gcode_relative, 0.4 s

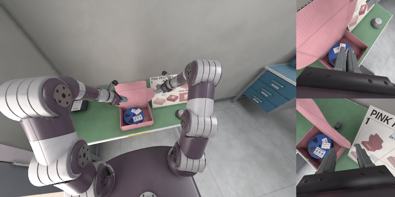R 545 -208 269, 48 48 -73, 72 -70 1, 52. L 472 47 296, 33 -58 -74, -87 -50 0, 8. Base. Head -12 50. Camera 18 -17 820, 63 -13 -77, -21 -98 0

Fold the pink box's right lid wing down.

T2 G91 G1 X26.1 Y9.5 Z82.0 A1.1 B0.5 C10.2 S0.0
